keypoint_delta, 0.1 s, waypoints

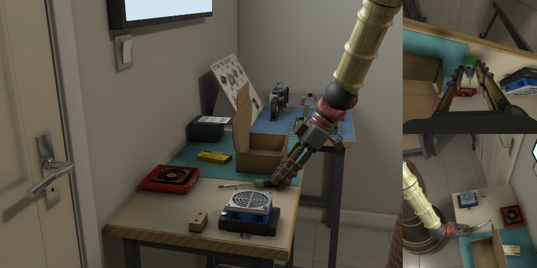R 205 475 1073, -57 82 -2, 4 1 -100, 32. Camera 506, -1 30 95, 100 3 0

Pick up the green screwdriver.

R501451500499498486497498514
